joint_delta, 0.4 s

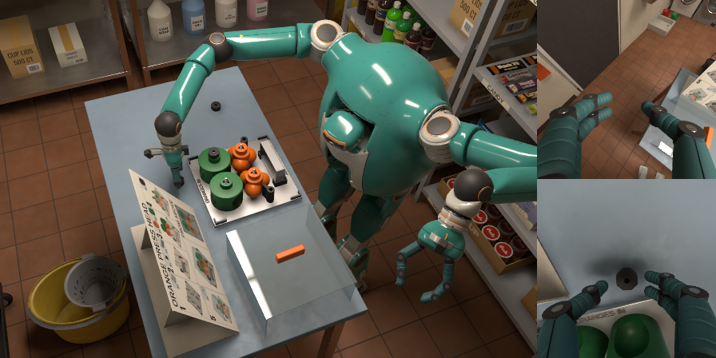R joints 84 54 -79 70 -86 80 -30, 558 -270 40, -1 -1 -100, -45 -89 1, 49, tips 0 -34 145, 12 33 146, -12 32 146. L joints 76 119 -45 112 -86 71 -49, 424 503 380, 64 20 -74, 31 -95 1, 39, tips 0 29 146, 12 -27 147, -12 -27 147. Torso joints 486. Base. Camera 984 696 1376, -39 -47 -79, -80 60 3

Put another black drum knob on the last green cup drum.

R483489495491490480497501t500500500i500500500m500500500 L500500500500500500500501t500500500i500500500m500500500 B500500500
